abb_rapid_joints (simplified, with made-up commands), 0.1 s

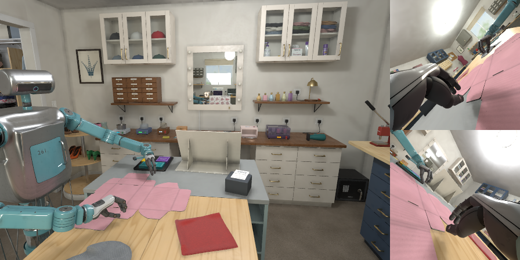R joints 43 42 -47 70 136 -37 -89, 589 -196 44, 37 52 -77, 45 62 64, 12, tips 15 33 125, 21 60 126, 4 60 126. L joints 49 40 -51 59 143 -46 -96, 603 208 45, 35 -55 -76, -40 65 -65, 12, tips 15 -33 124, 21 -60 125, 4 -60 125. Torso joints 347. Base. Camera 1005 -979 585, -12 97 -22, 99 12 -1
T_ROB_R: MoveAbsJ [43.0,42.0,-46.6,70.4,136.1,-36.8,-88.6], v10, fine, tool0;
T_ROB_R: g_MoveTo 12.1;
T_ROB_R: Set_thumb [15.2,33.0,124.9];
T_ROB_R: Set_index [21.0,60.2,125.6];
T_ROB_R: Set_middle [4.4,60.0,125.6];
T_ROB_L: MoveAbsJ [49.5,40.0,-51.3,59.3,142.8,-45.6,-95.5], v10, fine, tool0;
T_ROB_L: g_MoveTo 12.3;
T_ROB_L: Set_thumb [14.7,-33.1,124.4];
T_ROB_L: Set_index [21.0,-60.5,125.4];
T_ROB_L: Set_middle [4.1,-60.4,125.2];
Set_torso [347.2];
Set_base [0.0,0.0,0.0];

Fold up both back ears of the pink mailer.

T_ROB_R: MoveAbsJ [42.1,39.9,-45.8,67.7,136.2,-37.6,-91.2], v150, fine, tool0;
T_ROB_R: g_MoveTo 12.2;
T_ROB_R: Set_thumb [14.8,32.5,124.8];
T_ROB_R: Set_index [21.5,60.0,125.2];
T_ROB_L: MoveAbsJ [47.3,37.4,-47.5,57.1,138.8,-46.8,-95.7], v200, fine, tool0;
T_ROB_L: g_MoveTo 12.0;
T_ROB_L: Set_thumb [14.7,-32.9,124.4];
T_ROB_L: Set_index [20.9,-59.9,124.9];
T_ROB_L: Set_middle [4.2,-59.9,125.2];
Set_torso [346.4];
